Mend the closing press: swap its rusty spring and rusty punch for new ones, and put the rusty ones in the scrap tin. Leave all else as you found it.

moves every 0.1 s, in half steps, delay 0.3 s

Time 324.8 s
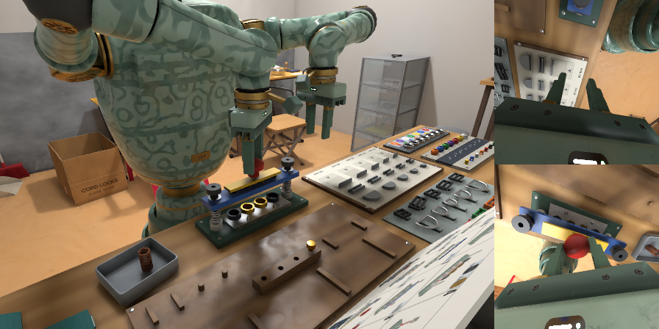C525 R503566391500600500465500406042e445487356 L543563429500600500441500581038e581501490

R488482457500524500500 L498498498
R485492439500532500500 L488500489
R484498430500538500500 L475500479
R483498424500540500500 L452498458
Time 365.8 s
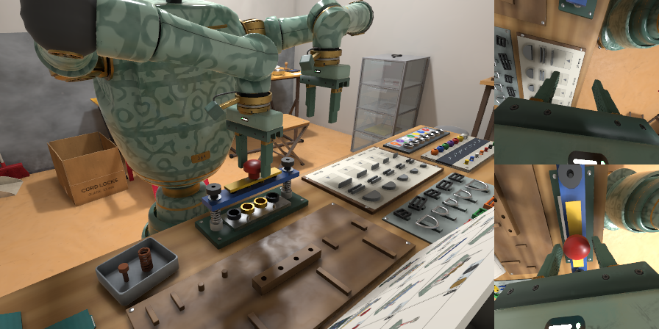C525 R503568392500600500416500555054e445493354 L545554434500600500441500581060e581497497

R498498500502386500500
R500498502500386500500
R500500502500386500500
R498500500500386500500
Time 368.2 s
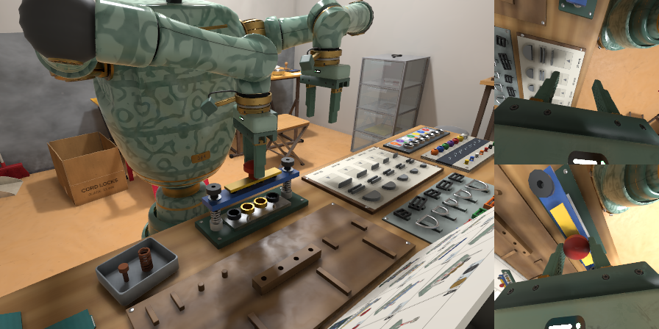C525 R503568392500600500482500598042e445499352 L545554434500600500441500581060e581498497

R500498502500612500500
R500498502498612500500
R500498502498612500500
R500498502500612500500
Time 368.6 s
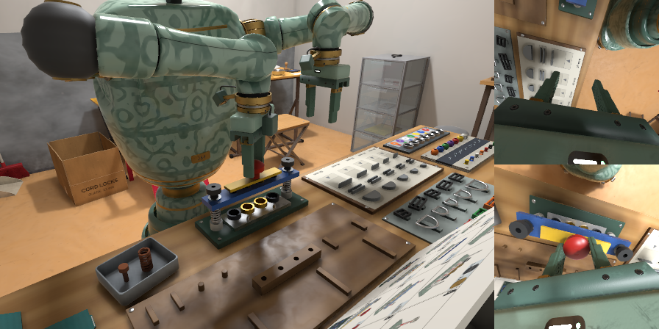C525 R503568392500600500560500580042e444503352 L545554434500600500441500581060e581498497

R500498502500612500500
R500498502500612500500
R500498502500612500500
R500498502500612500500
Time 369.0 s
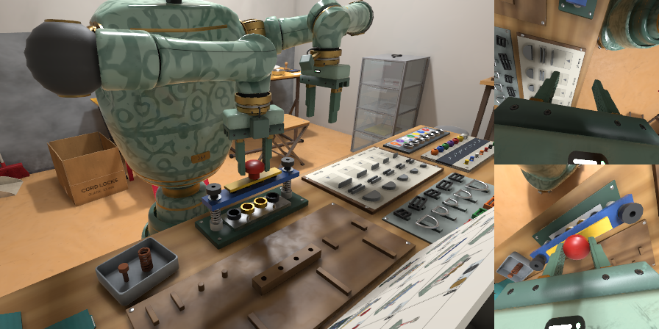C525 R503568392500600500599500511042e444508351 L545554434500600500441500581060e581498497

R500498502500608500500
R500498502500576500500
R500498502500542500512
hold
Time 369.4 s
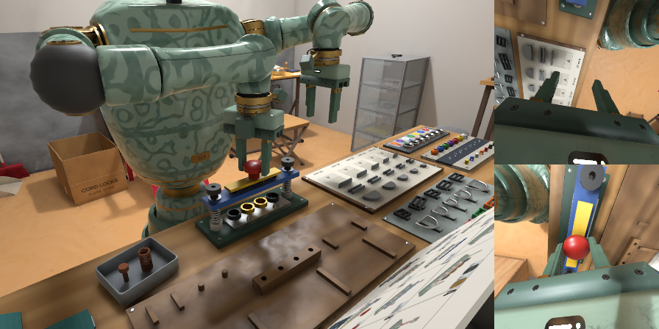C525 R503568392500600499576500435042e444514351 L545554434500600500441500581060e581498497

hold
hold
hold
R500498500500498500500
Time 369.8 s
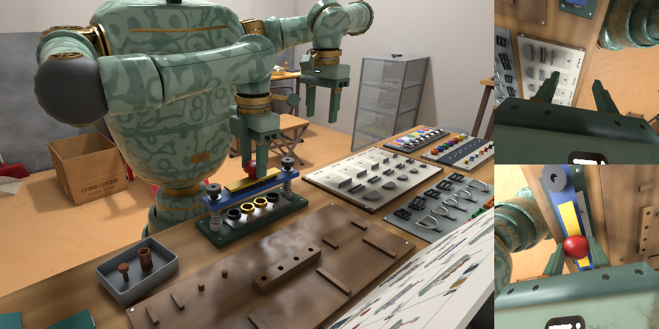C525 R503568392500600500555500417042e444516351 L545554434500600500441500581060e581498497

hold
hold
hold
R498500502500454500500
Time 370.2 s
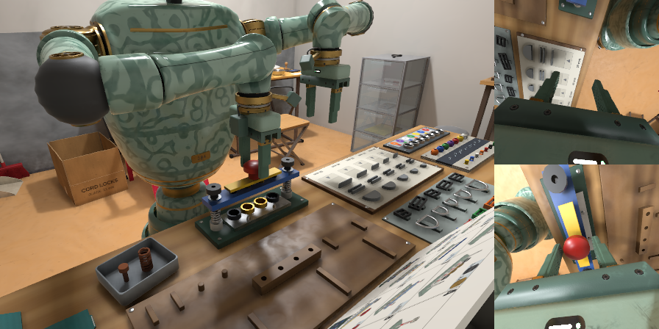C525 R503568392500600500556500417054e444516351 L545554434500600500441500581060e581498497

R498500500500408500500
R498500500502388500500
R500498500502386500500
R500498500500386500500
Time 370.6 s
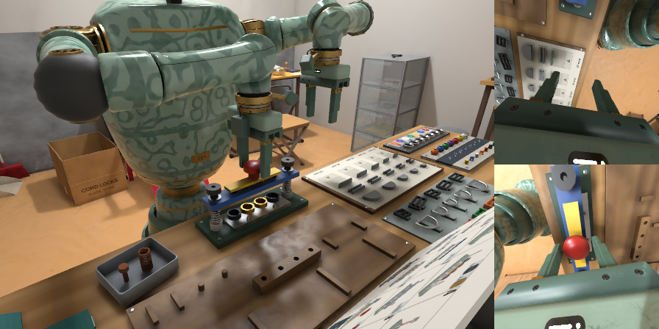C525 R503568392500600500573500431054e444515351 L545554434500600500441500581060e581498497

R500500502500386500500
R498500502502386500500
R498498500502386498500
R498498500500386498500
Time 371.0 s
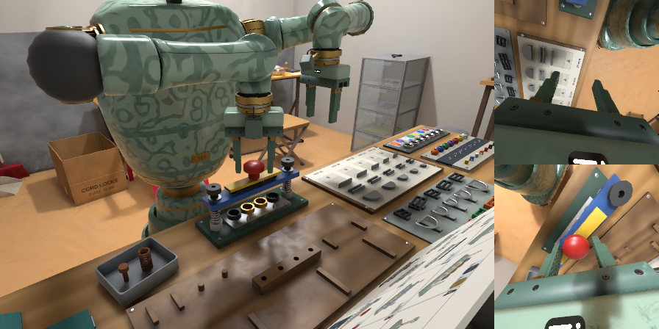C525 R503568392500600500599500517054e445507351 L545554434500600500441500581060e581498497

R500500500500386500500
R500498502500386500500
R500498502502386500500
R498498500502386500500
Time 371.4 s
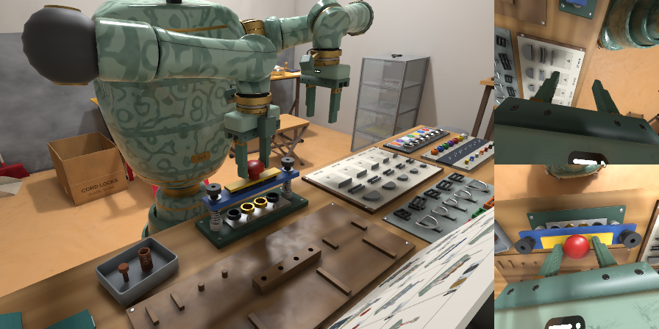C525 R503568392500600500554500584054e445501352 L545554434500600500441500581060e581498497

R498500500502386500500
R500500500500386500500
R500500500500386500500
R498498500502386500500
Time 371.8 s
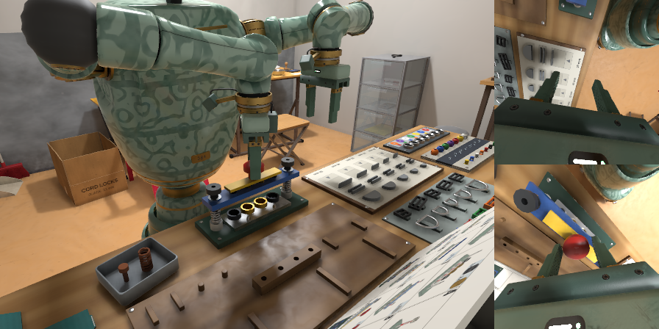C525 R503568392500600500484500599054e445498353 L545554434500600500441500581060e581498497

R498498500502386500500
R498498500502386500500
R500500502500386500500
R500500502500386500500
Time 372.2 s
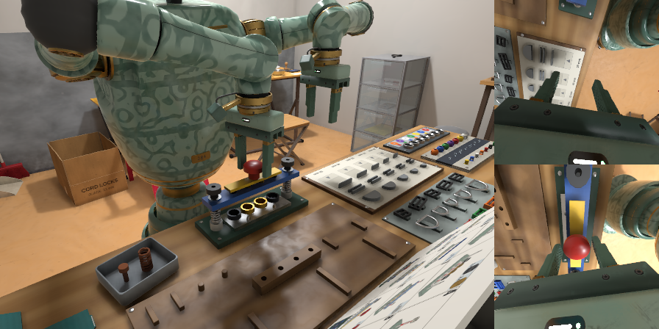C525 R503568392500600500416500555054e445494354 L545554434500600500441500581060e581498497

R500498500502386500500
R498498500502386500500
R498500500502386500500
R498500500500386500500
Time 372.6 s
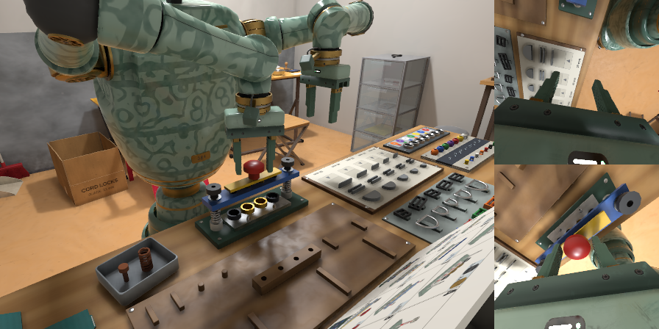C525 R503568392500600500403500475054e446491355 L545554434500600500441500581060e581498497

R500498500500394500460
R500498500500434500460
R500498500500484500460
R500498500500542500490
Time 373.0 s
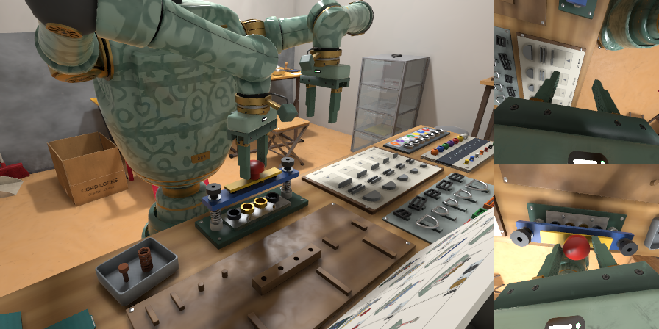C525 R503568392500600500461500408043e446488356 L545554434500600500441500581060e581498497

R500500500500588500490
R500500500498610500490
R500500500498612500500
R500500500498612500500
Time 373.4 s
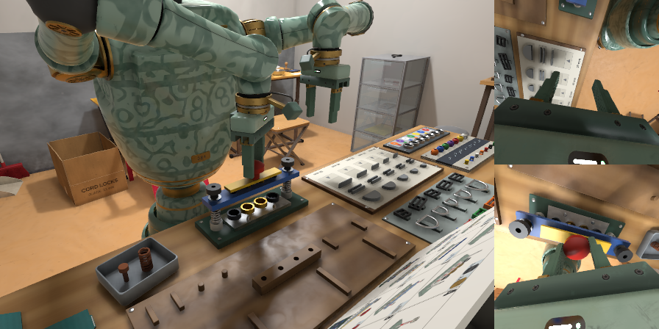C525 R503568392500600500451500413042e446488356 L545554434500600500441500581060e581498497

R500500500498612500500
R500500500498614500500
R500500500498612500500
R500500502498612502500
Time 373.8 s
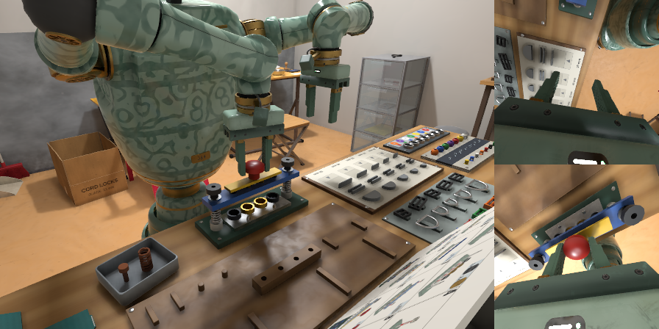C525 R503568392500600501403500476042e446490355 L545554434500600500441500581060e581498497

R500498502498612502500
R500498502498614502500
R498500502498612502500
R498500502498612500500
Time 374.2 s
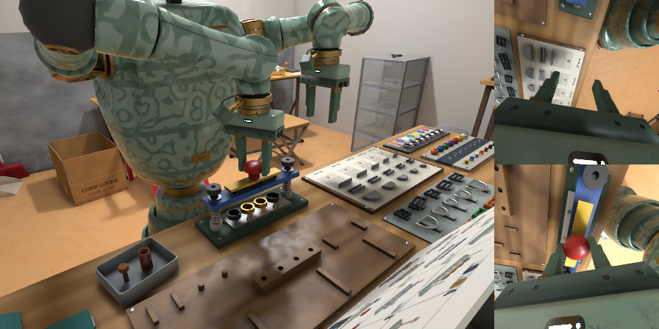C525 R503568392500600501422500563042e445494354 L545554434500600500441500581060e581498497

R500500502498612500500
R500498500498612502500
R500498500500612502500
R500498502498612502500
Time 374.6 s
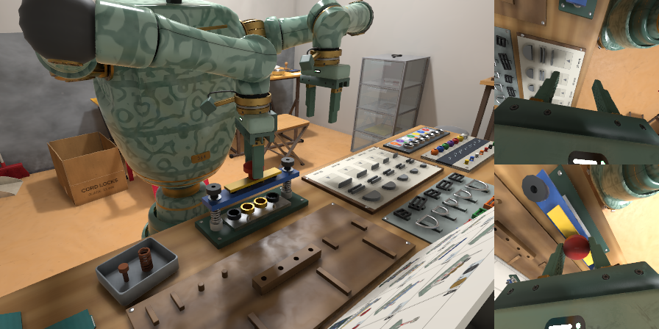C525 R503568392501600500493500600042e445498353 L545554434500600500441500581060e581498497

R500498502498614502500
R500498502498614500500e499532496
R500498502498612502500
R500498502500612502500
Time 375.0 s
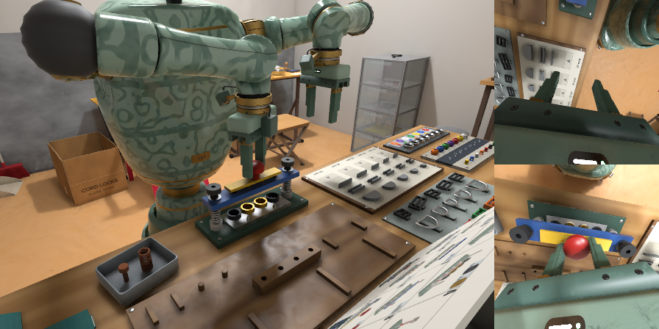C525 R503568392500600500568500573042e444502352 L545554434500600500441500581060e581498497

R500498502500612500500
R500498502498612500500
R500498502500612500500
R500498502500612500500
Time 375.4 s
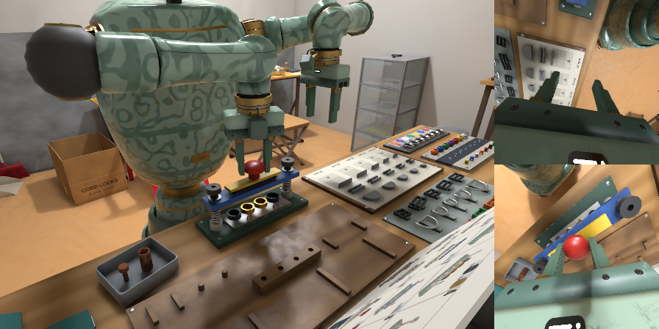C525 R503568392500600500600500501042e444509351 L545554434500600500441500581060e581498497

R500498502500606500500
R500498502500576500500
R500498502500542500512
hold
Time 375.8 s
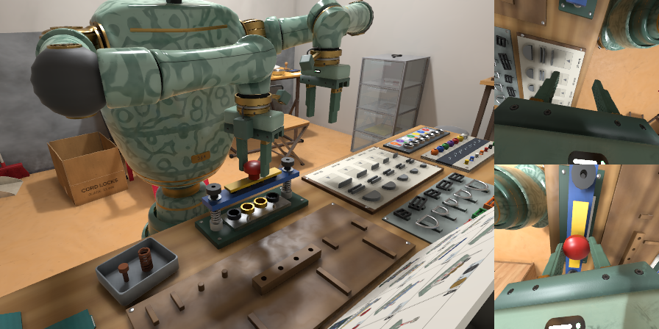C525 R503569392500600500570500429042e444514351 L545554434500600500441500581060e581498497

hold
hold
R500500500500454500500
R500500500502412500500
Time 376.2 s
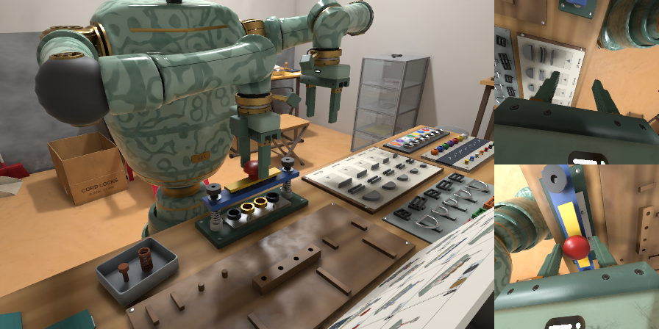C525 R503568392500600500555500417054e444516351 L545554434500600500441500581060e581498497

R498498502502392500500
R498498500500392500500
R498498500500392500500
R500500500500392500500
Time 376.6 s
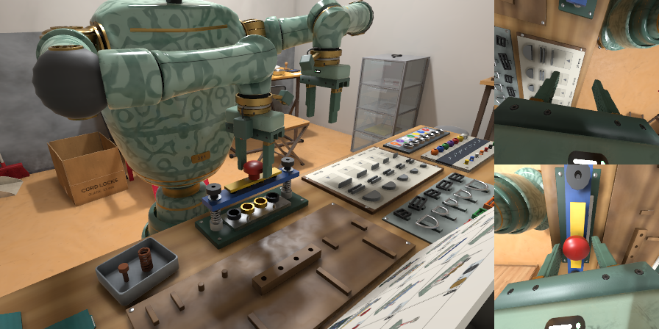C525 R503568392500600500584500446054e444514351 L545554434500600500441500581060e581498497

R500500502502392500500
R500498502502392500500
R498498500502392498500
R498498500500392498500
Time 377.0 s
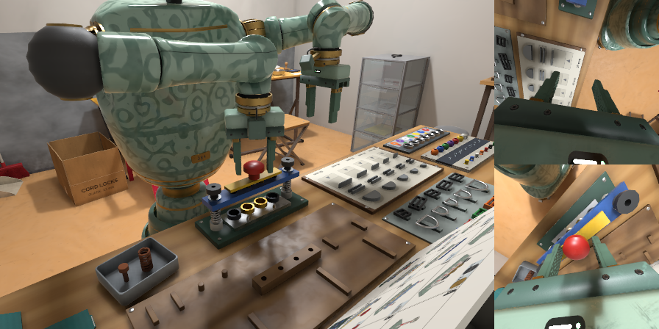C525 R503569392500600500595500531054e445506351 L545554434500600500441500581060e581498497

R498500500500392500500
R500500500500392500500
R500498500502392500500
R498498502502392500500
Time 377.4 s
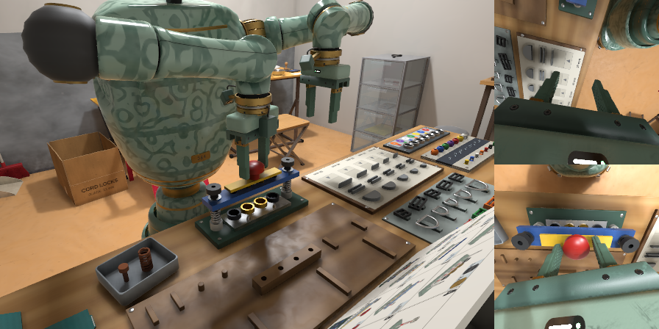C525 R503568392500600500545500589054e445501352 L545554434500600500441500581060e581498497

R498498502500392500500
R500500500500392500500
R500500500502392500500
R498500500502392500500
